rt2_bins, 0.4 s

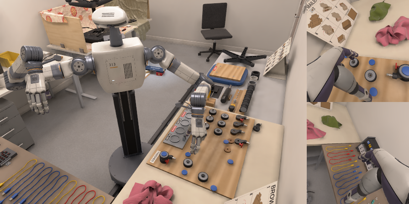R 380 -364 417, 0 0 -100, 100 0 0, 96, tips 15 -12 123, 21 106 124, 4 106 125, -13 107 122, -28 104 102. L 556 257 149, -5 -22 -97, -99 12 3, 96, tips 15 12 123, 23 -106 124, 6 -106 125, -10 -40 66, -21 -39 60. Base. Camera 1268 -71 959, -80 17 -58, 25 97 -5

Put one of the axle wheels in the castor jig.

0 128 128 128 128 128 128 0 128 128 128 128 128 128 128 128 128 128 128 128 128 128 128 95 159 116 151 121 118 0 128 128 128 128 128 128 128 128 128 128 128 128 128 128 128 128 128 128
